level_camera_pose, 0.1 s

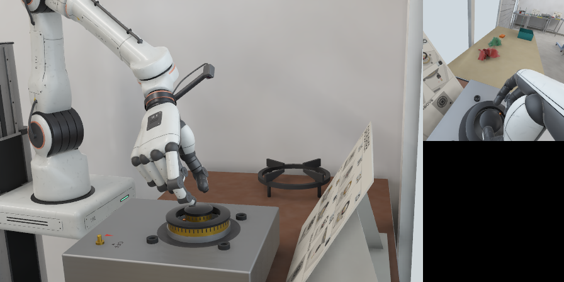R -41 343 960, 40 91 -9, -28 3 -96, 32, tips 22 30 164, 22 104 166, 9 63 92, -14 60 81, -31 58 74. Base. Camera 514, -1 24 97, 100 4 0
R490586490540591491472503404032t500500500i500500500m500500500r500500500l500500500 B500500500

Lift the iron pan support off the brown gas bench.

R490585490540591491472503404034t500498500i500501499m500498510r500498506l501498507
